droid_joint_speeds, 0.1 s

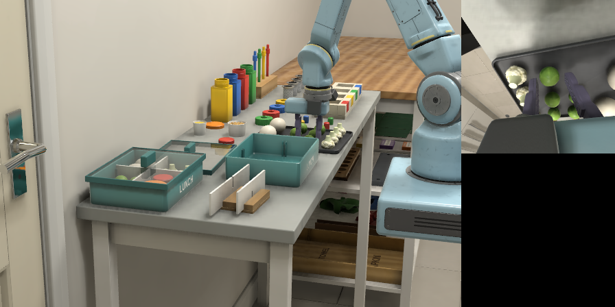R joints 29 27 4 136 -11 20 -114, 375 -150 36, 0 1 -100, 100 -2 0, 39. Torso joints 521. Base. Camera 54 1686 516, 27 -92 -28, -96 -28 0

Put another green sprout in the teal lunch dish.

[-0.02, 0.07, -0.01, -0.04, 0.00, -0.04, 0.03, 0.46, 0.000, 0.000, 0.000, 0.00]
